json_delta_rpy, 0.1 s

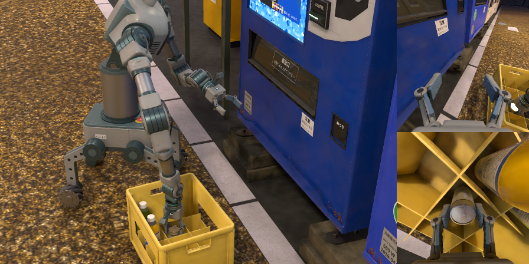R 317 -462 108, 0 1 -100, -97 24 1, 52. L 523 -147 524, 71 -61 -35, -65 -76 0, 87. Base. Camera 648 -2217 1561, -11 87 -48, 99 12 -1

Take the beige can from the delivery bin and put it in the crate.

{"right": {"position": {"x": 0.0, "y": 0.1, "z": -1.4}, "grip": 0.46}}
